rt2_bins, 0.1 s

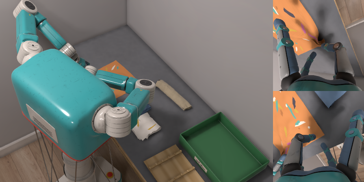R 286 81 60, 28 -6 -96, -96 7 -29, 23, tips 0 -19 122, 94 0 111, 0 18 122, -94 0 110. L 343 286 55, 36 -10 -93, -93 6 -37, 23, tips 0 19 122, 93 0 111, 0 -18 121, -94 0 110. Base. Camera -490 -829 1484, 49 43 -76, 67 -74 2

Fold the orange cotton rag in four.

0 137 127 135 129 131 128 194 128 128 128 128 128 128 128 128 128 128 128 128 136 126 134 129 133 129 195 128 128 128 128 128 128 128 128 128 128 128 128 128 128 128
